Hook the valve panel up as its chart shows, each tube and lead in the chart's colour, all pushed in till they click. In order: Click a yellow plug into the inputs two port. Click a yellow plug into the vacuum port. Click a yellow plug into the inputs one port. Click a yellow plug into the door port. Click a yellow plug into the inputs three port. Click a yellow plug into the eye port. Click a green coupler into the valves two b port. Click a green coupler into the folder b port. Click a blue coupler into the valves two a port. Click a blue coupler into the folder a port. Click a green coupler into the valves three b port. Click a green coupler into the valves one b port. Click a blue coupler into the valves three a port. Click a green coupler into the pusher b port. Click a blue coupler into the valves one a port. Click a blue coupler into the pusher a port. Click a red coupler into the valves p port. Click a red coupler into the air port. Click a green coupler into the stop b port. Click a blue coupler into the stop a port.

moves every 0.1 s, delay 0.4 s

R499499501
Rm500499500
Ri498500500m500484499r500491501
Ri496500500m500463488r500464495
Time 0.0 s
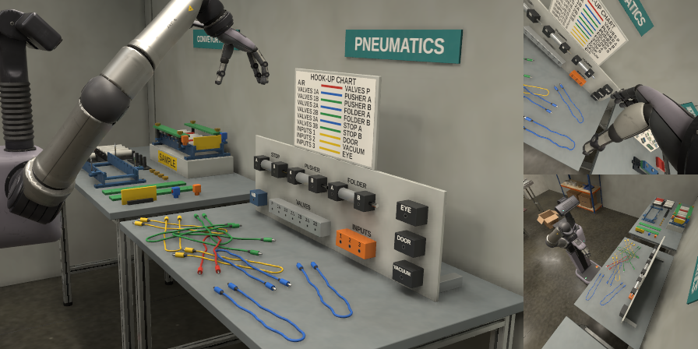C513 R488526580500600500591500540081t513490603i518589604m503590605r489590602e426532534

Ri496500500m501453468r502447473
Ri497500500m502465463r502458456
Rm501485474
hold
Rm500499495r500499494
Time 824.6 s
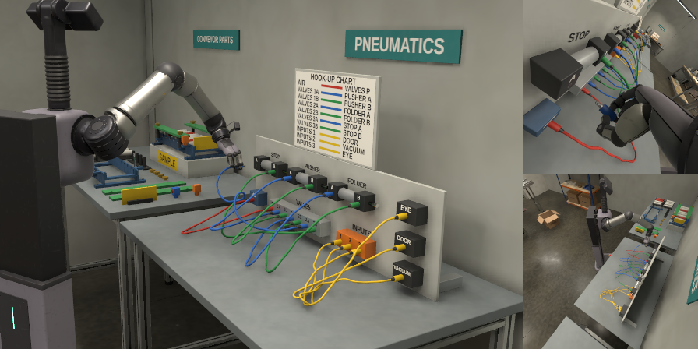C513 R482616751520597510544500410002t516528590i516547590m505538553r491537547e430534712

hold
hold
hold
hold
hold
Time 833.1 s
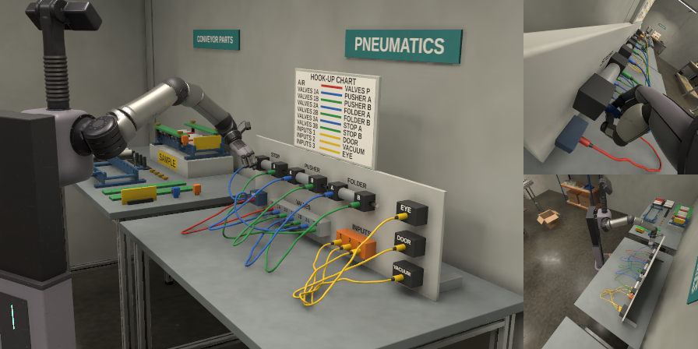C513 R494617760530594515543500410000t514534587i515545594m505539552r491537547e433546718

hold
R500500501
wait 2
R500499501
Rt504520488i506478479m500499501
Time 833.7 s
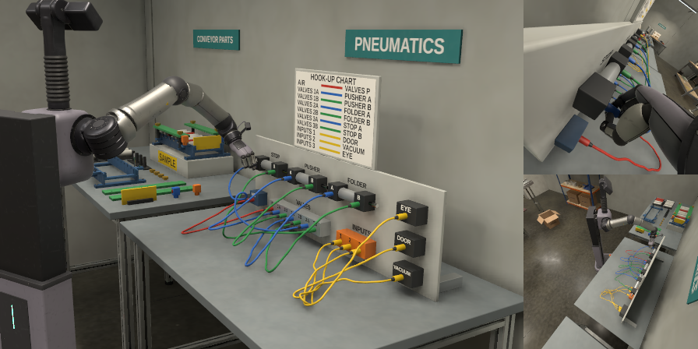C513 R494618760530594514543500410000t515534587i516544594m505539551r491537547e433546718

R503496504t502512495i503486487m500500502r500499501
R505494507500499499500t500495502i500505496m500498505r500498505
R506493508t499484504i498519498m500496508
Rt499482504i498519496m500498510r500498507
Rt499486502i498514495m500499508r500499506
R501502502500500500500i499506498m499501506r500500503
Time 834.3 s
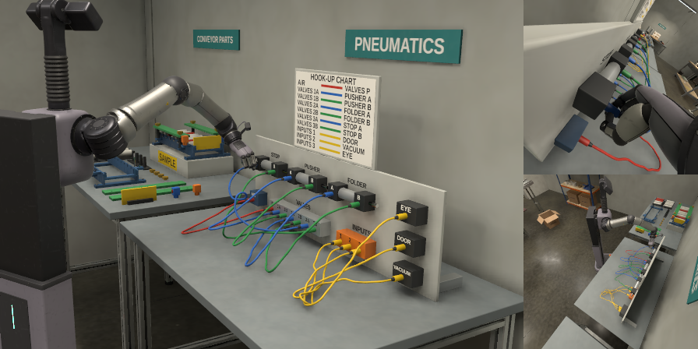C513 R494617760530594514543500410000t514533587i515546595m506539552r491535549e433546718

Rt500498499i500501500
Ri500498501m499501505
R499503499m500501504
R498503498
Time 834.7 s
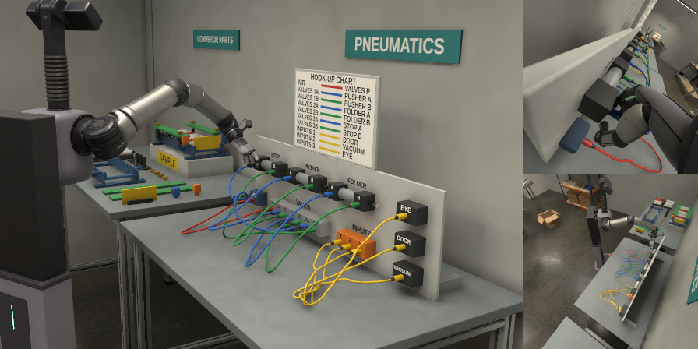C513 R496616762531594515544500410022t513516591i513565590m506536560r491534556e433547718

R498503497i500499500
R497503496
R497503496m500501502
R496503496
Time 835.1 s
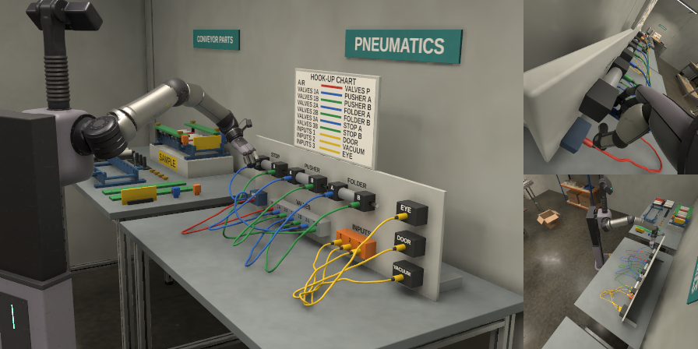C513 R496615762531594515544500410023t514515590i513564591m505536563r491534556e433546718

R495502495
R493500495
R490498493m501500501
R487494492
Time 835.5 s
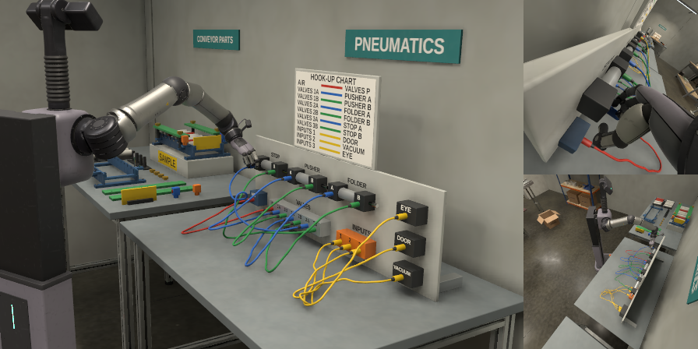C513 R495616761531594515544500410022t513515590i513564591m505536563r491534556e433545718

R483488491
R479482489t499496500i499504500m500500499
R475477487t499489506i499513508m499500498
R471474485t500486512i499518514
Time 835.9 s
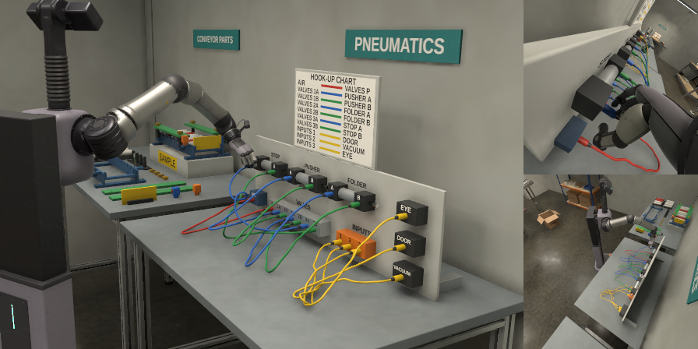C513 R493616759531594515544500410023t513515590i513564591m505537564r491534556e432542716

R467473483500499500500t500482512i500520510
R463473481500498500500t502484507e478465479
R459473479t501490502
R457473479499498500500t499495500
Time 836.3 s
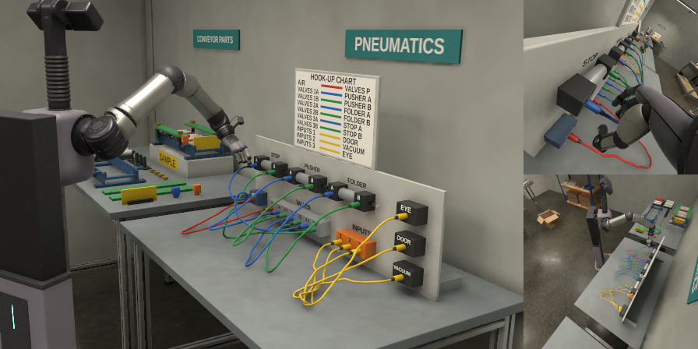C513 R486610756531594515544500410034t513509594i512573597m505537563r491534556e429532712

R457475479499498500500
R459477480499497501500
R467482484
R476487488500498501500
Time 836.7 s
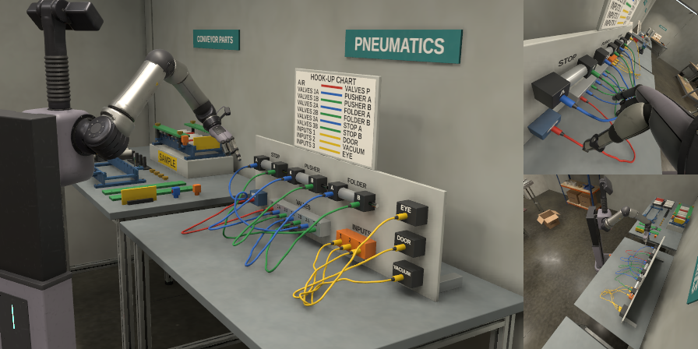C513 R474601749531594516546500411060t514490604i512589604m505537562r491534556e421521704

R486492494
hold
hold
hold
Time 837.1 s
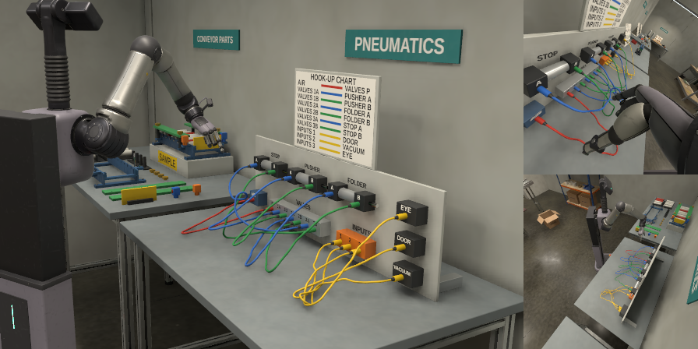C513 R461594743530594517549500413061t513490603i513589604m505537562r491534556e414513696

hold
hold
R499500500
R500500500
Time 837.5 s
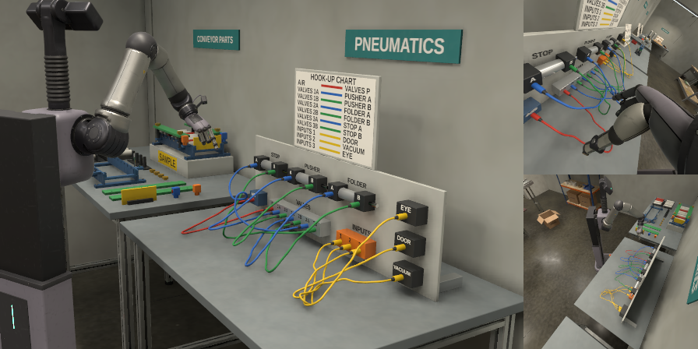C513 R459592742529594517549500413061t513490603i513589604m505537562r491534556e414513695

hold
hold
hold
hold
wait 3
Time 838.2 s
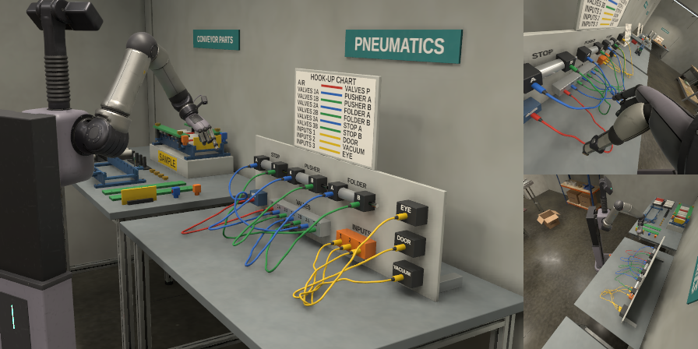C513 R459593742529594517549500413061t513490603i512589604m505537562r491534556e414513695

hold
hold
hold
hold
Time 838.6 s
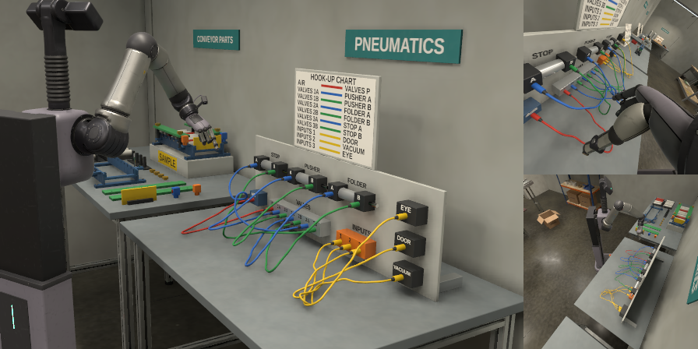C513 R459593742529594517549500413061t513490603i513589604m505537562r491534556e414513695

hold
hold
hold
hold
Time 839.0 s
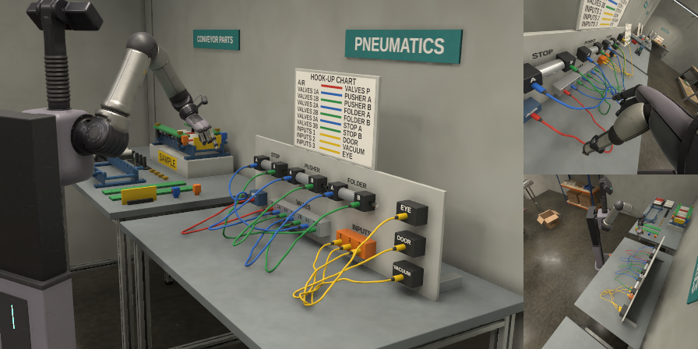C513 R459593742529594517549500413061t513490603i513589604m505537562r491534556e414513695

done
